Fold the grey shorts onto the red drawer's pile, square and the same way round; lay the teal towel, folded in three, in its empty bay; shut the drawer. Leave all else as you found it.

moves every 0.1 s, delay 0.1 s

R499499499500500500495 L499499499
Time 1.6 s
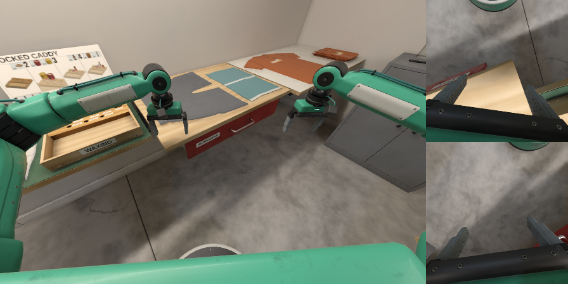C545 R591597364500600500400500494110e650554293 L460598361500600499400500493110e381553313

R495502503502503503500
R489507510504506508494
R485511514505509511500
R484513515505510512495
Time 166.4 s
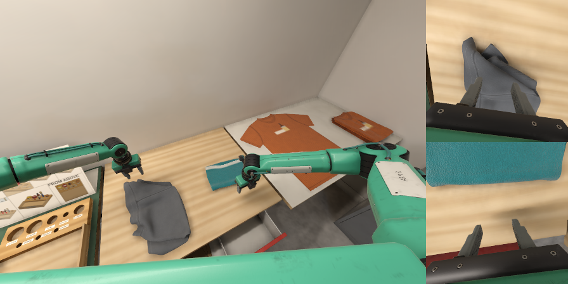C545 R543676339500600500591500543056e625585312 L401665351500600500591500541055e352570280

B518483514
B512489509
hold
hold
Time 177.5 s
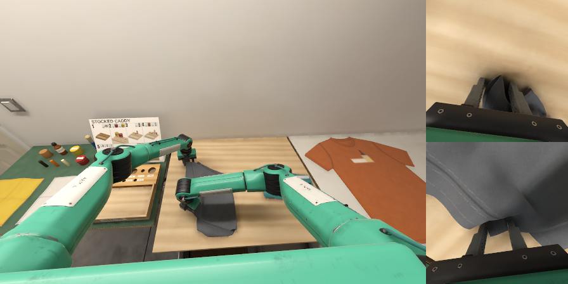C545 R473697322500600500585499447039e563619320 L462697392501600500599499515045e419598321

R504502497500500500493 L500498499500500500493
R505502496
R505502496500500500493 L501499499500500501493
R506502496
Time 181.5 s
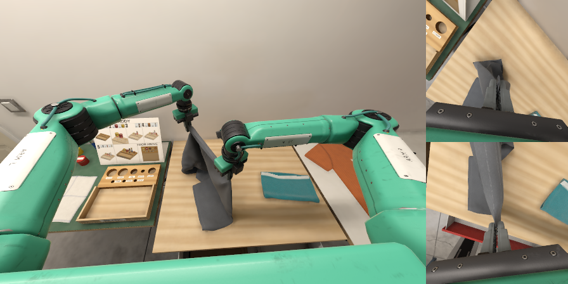C545 R519621327500600501581500559005e611565328 L469622394500600500580500560004e406558326

R525461524500483500500 L486459492499483500500e489479494
R523462526500483499500 L486461492499483500500e492478495
R522464528500483499500 L487462492500483500500
R520466530499484499500 L488465492500483500500
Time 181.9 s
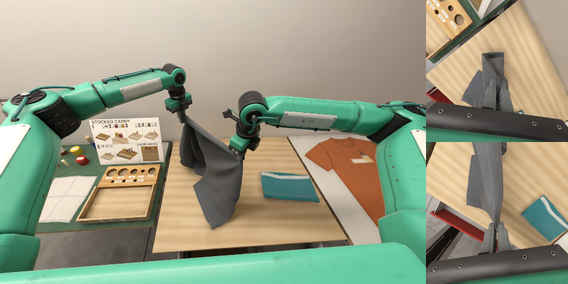C545 R529605337499600501564500577005e621556323 L464605391500600500564500577004e400549323

R518468532499484499500 L489467493500484500500
R516471532500485499500 L490471493500485500500
R514474532500486499500e499488500 L491472494500486500500
R512476533501487499500 L493475497500486500500
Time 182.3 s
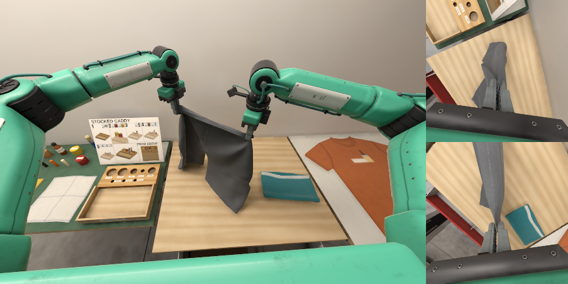C545 R536591350499600500544501590005e623551321 L461592388500600500545500589004e396542320

R510478534500488499500 L494477500500487500500
R508480537500488499500 L494480504500488500500
R507482540500489499500 L495481508500489500500
R506484543501490499500e482486509 L496482512500489500500e513490504
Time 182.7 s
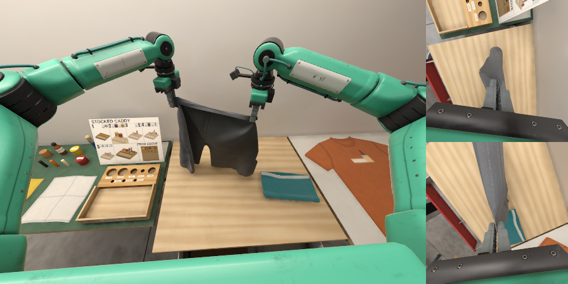C545 R540581365499600500527501596005e621547322 L459582388500600500528500596004e396538319

R505485544501491499500e480480509 L496484514500489500500
R504486544501491499500e476484511 L496485515500490500500
R503487543501491499500 L496487516500491500500
R502489542501492499500 L497489517500491500500
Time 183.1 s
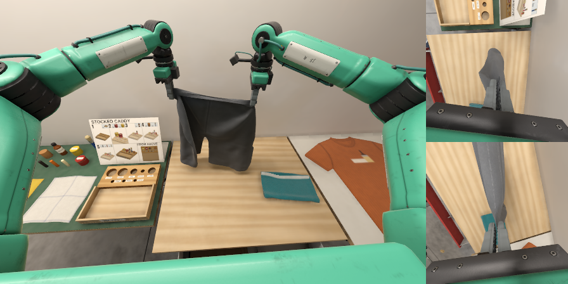C545 R542575383500600500513500599005e613540326 L458576394500600500513500599004e401534321

R501491538501493499500 L497491516500492500500
R501495524 L498494509
L498497502501498500500
R502500500
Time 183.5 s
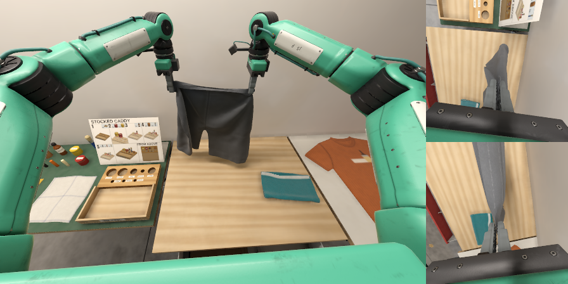C545 R542571397500600500503500600005e603538329 L457573400500600499503501600004e407533322

hold
hold
R501501500
hold
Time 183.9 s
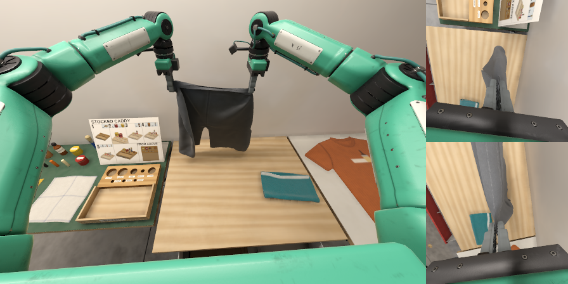C545 R543571398500600500503500600005e603538330 L457572400500600500503500600004e407533323

hold
hold
hold
hold
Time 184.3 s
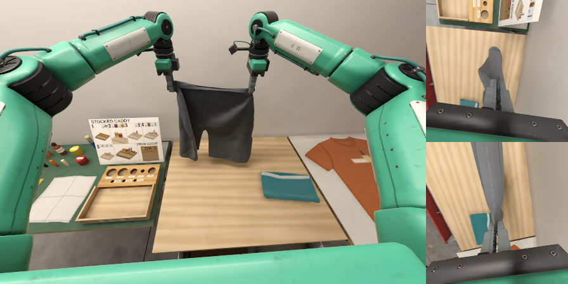C545 R543571398500600500503500600005e603538330 L457572400500600500503500600004e407533322

hold
hold
hold
hold
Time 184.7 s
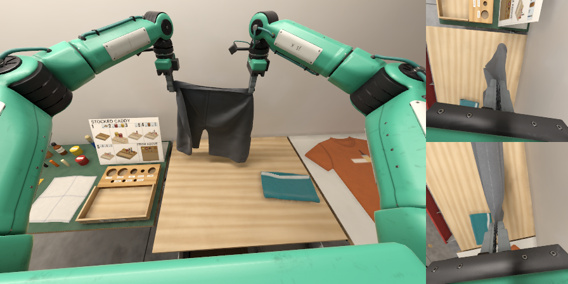C545 R543571398500600500503500600005e603538330 L457572400500600500503500600004e407533322

hold
hold
hold
hold
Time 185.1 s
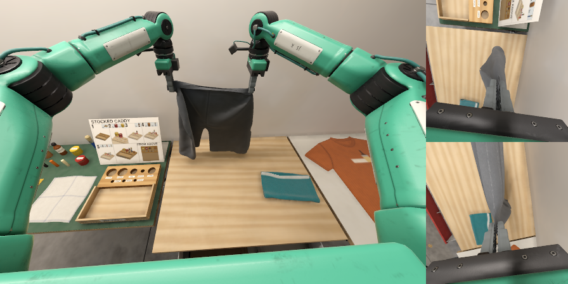C545 R543571398500600500503500600005e603538330 L457572400500600500503500600004e407533322

hold
hold
hold
hold
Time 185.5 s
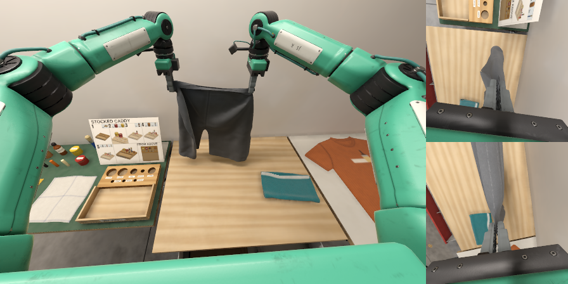C545 R543571398500600500503500600005e603538330 L457572400500600500503500600004e407533322

hold
hold
hold
hold
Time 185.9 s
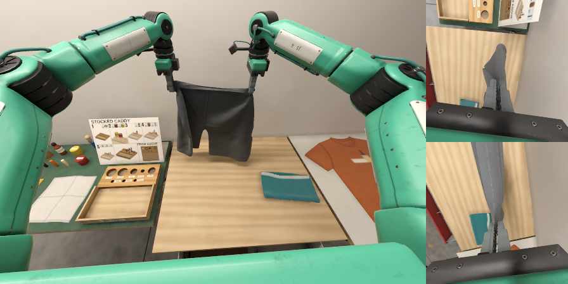C545 R543571398500600500503500600005e603538330 L457572400500600500503500600004e407533322

hold
hold
hold
hold
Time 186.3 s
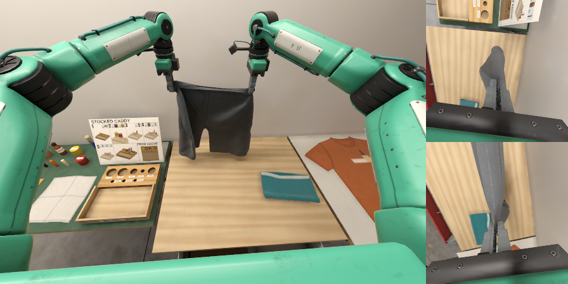C545 R543571398500600500503500600005e603538330 L457572400500600500503500600004e407533322

hold
hold
hold
hold
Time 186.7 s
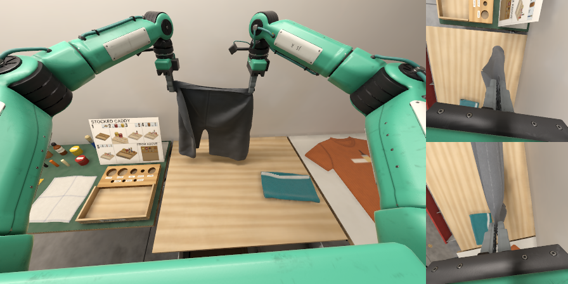C545 R543571398500600500503500600005e603538330 L457572400500600500503500600004e407533322

hold
hold
hold
hold
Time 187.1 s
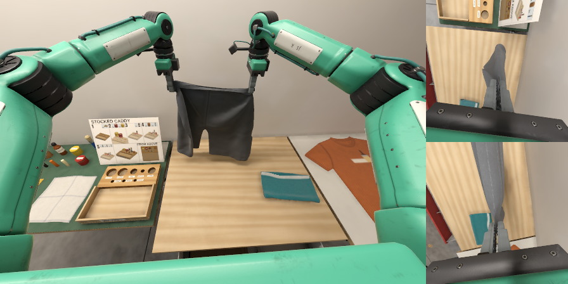C545 R543571398500600500503500600005e603538330 L457572400500600500503500600004e407533322

hold
hold
hold
hold
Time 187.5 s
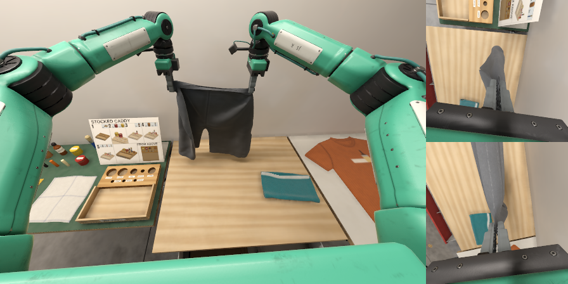C545 R543571398500600500503500600005e603538330 L457572400500600500503500600004e407533322

hold
hold
hold
hold
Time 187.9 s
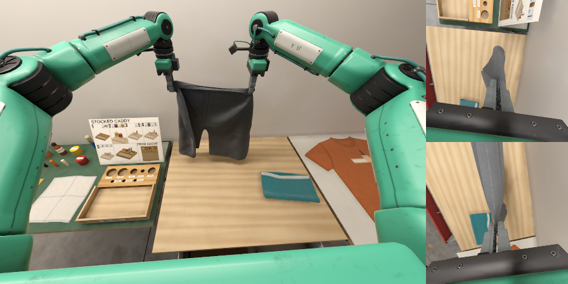C545 R543571398500600500503500600005e603538330 L457572400500600500503500600004e407533322

hold
hold
hold
hold
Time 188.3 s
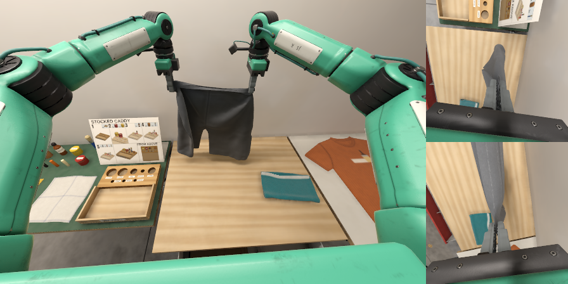C545 R543571398500600500503500600005e603538330 L457572400500600500503500600004e407533322

hold
hold
hold
hold
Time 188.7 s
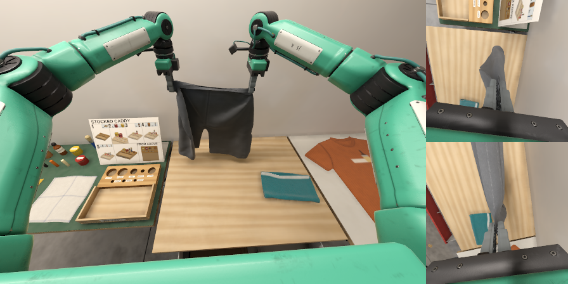C545 R543571398500600500503500600005e603538330 L457572400500600500503500600004e407533322

hold
hold
hold
hold
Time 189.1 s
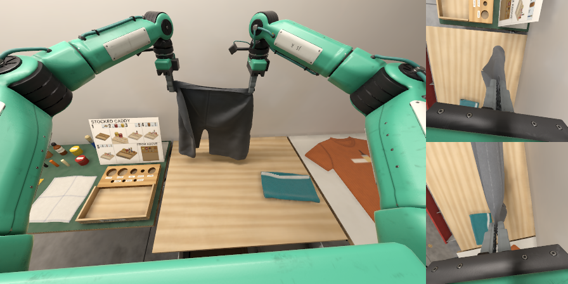C545 R543571398500600500503500600005e603538330 L457572400500600500503500600004e407533322

hold
hold
hold
hold
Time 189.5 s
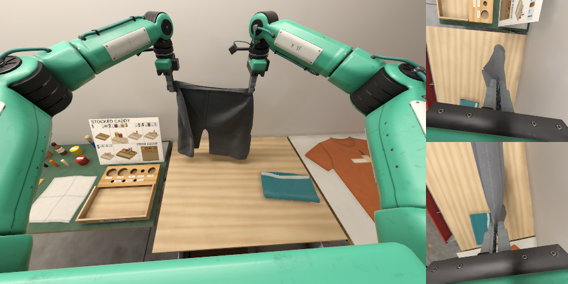C545 R543571398500600500503500600005e603538330 L457572400500600500503500600004e407533322

hold
hold
hold
hold
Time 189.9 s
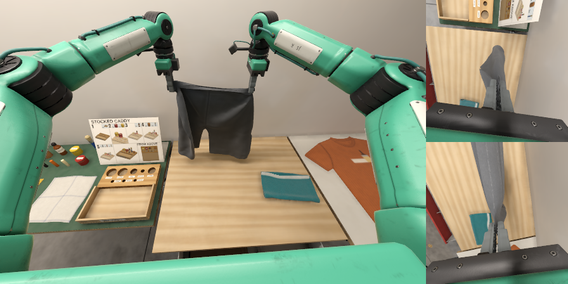C545 R543571398500600500503500600005e603538330 L457572400500600500503500600004e407533322

hold
hold
hold
hold
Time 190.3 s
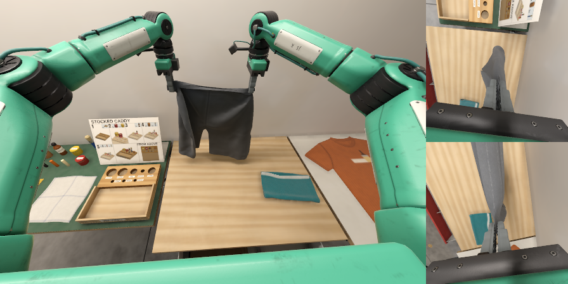C545 R543571398500600500503500600005e603538330 L457572400500600500503500600004e407533322

hold
hold
hold
hold
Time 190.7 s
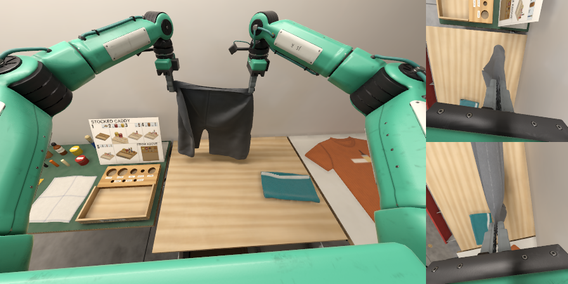C545 R543571398500600500503500600005e603538330 L457572400500600500503500600004e407533322

hold
hold
hold
hold
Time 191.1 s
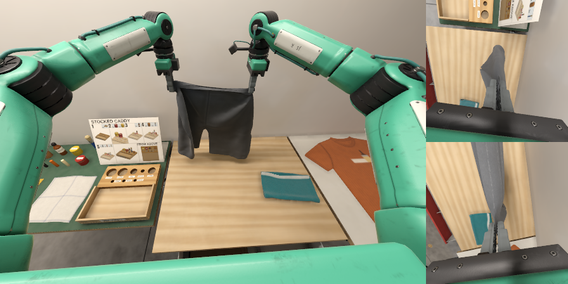C545 R543571398500600500503500600005e603538330 L457572400500600500503500600004e407533322

hold
hold
hold
hold
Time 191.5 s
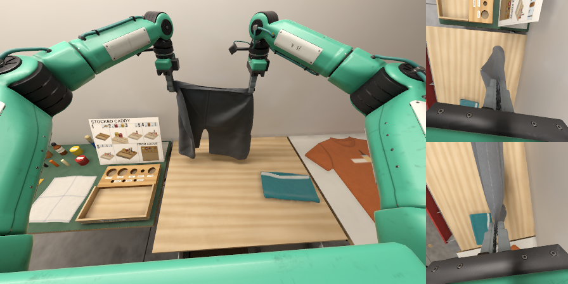C545 R543571398500600500503500600005e603538330 L457572400500600500503500600004e407533322

hold
hold
hold
hold
